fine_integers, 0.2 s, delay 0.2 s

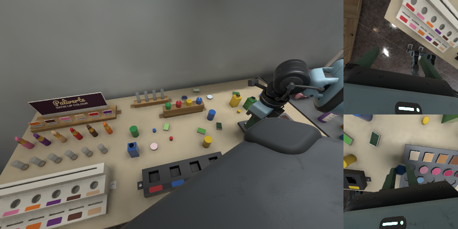R 282 -453 855, 2 1 -100, 1 -100 -1, 28. L 335 369 978, 0 0 -100, 0 -100 0, 110. Base. Head -32 50. Camera 195 -41 1261, 55 -34 -77, -53 -85 0
28192,-45303,85536,-31328,-205,-242,2833,33496,36933,97799,31405,16,6,11000,0,0,0,-5594,8722

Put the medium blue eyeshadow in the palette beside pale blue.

21209,-52367,84695,-31356,-2100,-173,2535,33487,36947,97795,31415,16,2,11000,0,1,0,-5590,8721
